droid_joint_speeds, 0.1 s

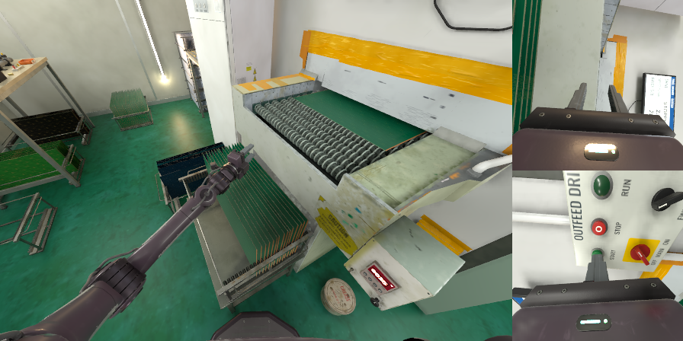R joints 129 94 -78 84 -39 -44 -22, 445 -774 1344, 61 -79 5, -9 -13 -99, 0. L joints 32 18 -42 76 -1 3 -55, 719 0 865, 82 -57 5, -2 5 100, 40. Torso joints 605. Base. Head -2 44. Camera 136 -5 1320, 71 -2 -70, -3 -100 0

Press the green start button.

[0.00, 0.00, 0.00, 0.00, 0.00, 0.00, 0.00, 1.00, 0.00, 0.00, 0.00, 0.00, 0.00, 0.00, 0.00, 0.63, 0.000, 0.000, 0.000, 0.00, 0.00, 0.00]
